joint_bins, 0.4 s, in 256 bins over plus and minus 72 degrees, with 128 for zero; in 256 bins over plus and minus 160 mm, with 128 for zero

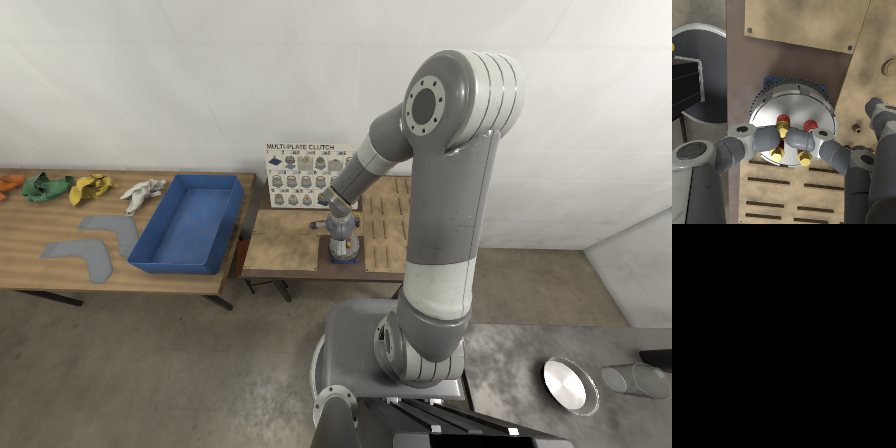R joints -2 28 23 131 -33 29 33, 423 155 110, 0 0 -100, 99 10 0, 4, tips 0 -16 158, 30 95 176, 0 12 161, -30 95 176. Torso joints 844. Camera 10 159 874, 55 1 -84, 3 -100 0

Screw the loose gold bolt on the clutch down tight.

108 125 106 128 153 125 195 0 128 128 128 128 128 128 128 128 128 128 128 128 128
